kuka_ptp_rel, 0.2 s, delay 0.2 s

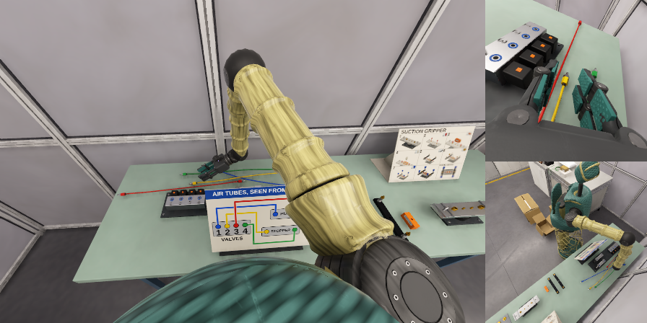R joints 106 9 -7 91 88 -66 17, 775 -175 81, 23 86 -46, 96 -26 -1, 36. Torso joints 845. Base. Head -30 46. Camera 120 -41 834, 60 -35 -72, -50 -87 0

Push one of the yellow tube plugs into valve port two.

PTP_REL {A1 -2.07, A2 1.12, A3 2.72, A4 -1.05, A5 2.66, A6 -1.00, A7 -1.79}
